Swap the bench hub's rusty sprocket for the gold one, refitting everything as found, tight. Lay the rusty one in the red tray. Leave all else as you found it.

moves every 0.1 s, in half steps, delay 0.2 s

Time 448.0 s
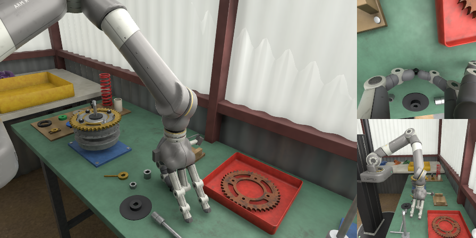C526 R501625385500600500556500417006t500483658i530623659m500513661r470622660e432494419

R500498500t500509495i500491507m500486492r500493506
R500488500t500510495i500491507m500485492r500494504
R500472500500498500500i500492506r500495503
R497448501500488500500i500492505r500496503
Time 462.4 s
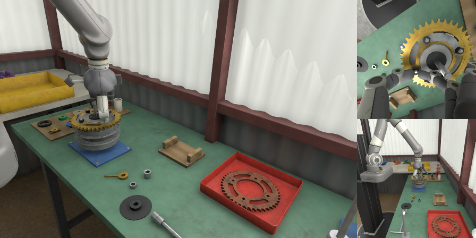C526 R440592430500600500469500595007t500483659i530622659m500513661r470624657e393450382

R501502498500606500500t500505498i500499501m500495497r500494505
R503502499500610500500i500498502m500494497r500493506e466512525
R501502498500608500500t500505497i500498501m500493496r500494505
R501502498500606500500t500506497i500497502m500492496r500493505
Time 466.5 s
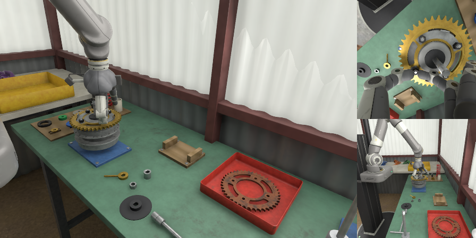C526 R440592430500600500489500599006t500483658i530619662m500512660r470622659e391451383

R501502498500608500500i500502499r500493505
R501502498500608500500t500506497i500502499m500491496r500493505
R501502498500608500500e457520532
R501502498500608500500i500499501m500490495r500495503
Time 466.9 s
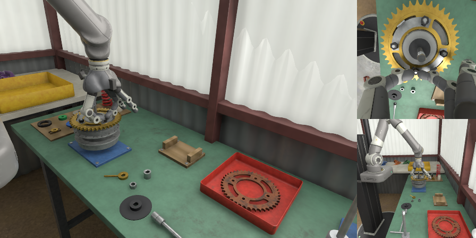C526 R441592430500600500565500576006t500483658i530614666m500513660r470615665e385453388

R501502498500608500500t500507496i500498501m500489494r500495503
R501502498500600500500i500498501r500494503
R501502498498560499500t500508495i500498501m500488493r500494503
R500502500498520499500i500494504m500487493r500495503
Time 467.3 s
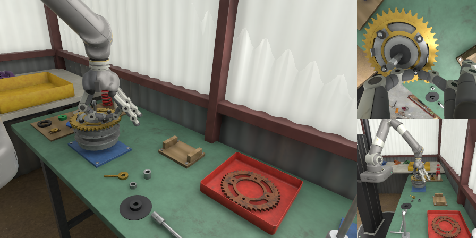C526 R441592429500600500600500501006t500483658i530614666m500513660r470608670e375458395

Rt500509495i500492505m500486492r500495503
hold
Rt500507496m500489494
Rt500502499i500502499m500496498r500501499
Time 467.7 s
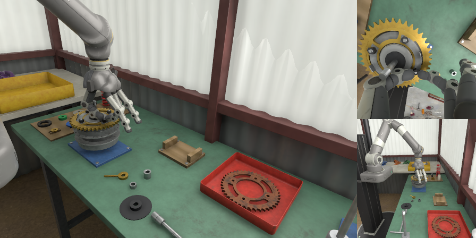C526 R441592429500600500597500474006t500483658i530610669m500513660r470602673e371461398

R500502500500496500500t500499500i500505497m500501500r500502499
R500502500500490500500t500497500m500502500e498500499
R500500500500478500500t500496500m500504500r500502499e504494495
R500500500500444500500
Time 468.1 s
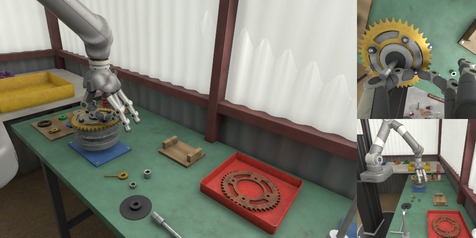C526 R441592429500600500597500475007t500483658i530607670m500513660r470600674e371461398

R500500500500408500500t500499500i500503498m500503500r500505497
R502500501500392500500t500501500i500509494r500513492
R499500502500392500500i500511491r500515490e543478468
R499500502500394500500i500510492r500514490
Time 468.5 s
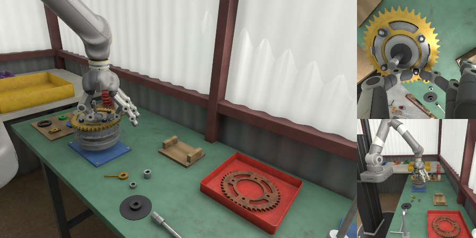C526 R441592429500600500596500527014t500480658i530611668m500517660r470604671e377457394

R499498502500392500500i500507494r500511492
R500498500500392500500i500505496r500508494e533488477
R498500499499392502500
R498500499499392502500
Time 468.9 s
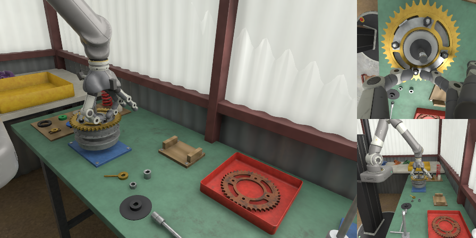C526 R441592430501600500544500590013t500481658i530622659m500517660r470622659e386452387

R500500500500400500500
R500500500500440500500
R498500499500482500500
Rr500500499
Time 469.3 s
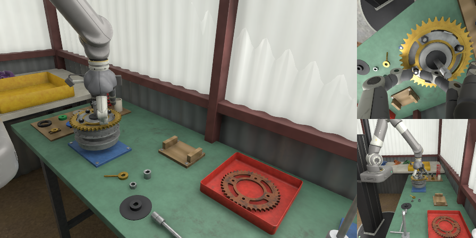C526 R440592430500600500475500597013t500481658i530624657m500517660r470624657e393451382

R500500500
Rt500504500m500496500
Rt500505500m500495500
R500500500500502500500t500505500m500495500
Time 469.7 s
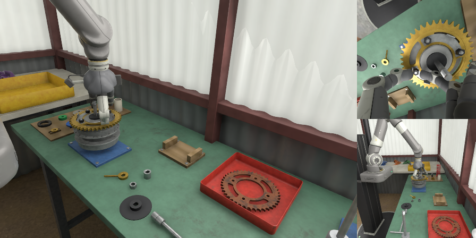C526 R440592430500600500467500594013t500481658i530624657m500517660r470621661e393450382

R500500500500508500500t500499500m500495500e492502503
R499500502500520500500t500501498m500497498e491502507
R499502502500556500500t500503497i500498502m500495496r500503497
R503502499500592500500t500505497i500496503m500495497r500501499
